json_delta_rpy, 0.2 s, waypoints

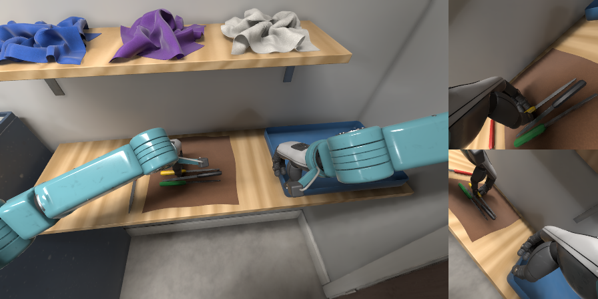R 430 -184 82, 0 0 -100, 99 17 0, 22, tips 15 28 124, 21 65 126, 4 66 125. L 531 80 22, 0 0 -100, -100 -7 0, 7, tips 15 -34 125, 21 -55 125, 4 -57 125. Base. Camera 167 -9 491, 67 -8 -74, -12 -99 0

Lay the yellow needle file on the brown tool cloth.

{"right": {"position": {"x": 0.0, "y": 0.3, "z": -0.2}, "thumb": {"thumb_x": 0.0, "thumb_y": 0.1, "thumb_z": 0.0}, "index": {"index_x": 0.0, "index_y": 0.1, "index_z": 0.0}, "middle": {"middle_x": 0.0, "middle_y": 0.1, "middle_z": 0.0}}, "left": {"position": {"x": -0.2, "y": 0.0, "z": 0.0}, "grip": 0.08, "thumb": {"thumb_x": 0.0, "thumb_y": 1.0, "thumb_z": 0.0}, "index": {"index_x": 0.0, "index_y": -0.9, "index_z": -0.2}, "middle": {"middle_x": 0.0, "middle_y": -1.0, "middle_z": 0.0}}, "base": {"forward": -0.1, "left": -0.2, "turn_left": 0.0}}
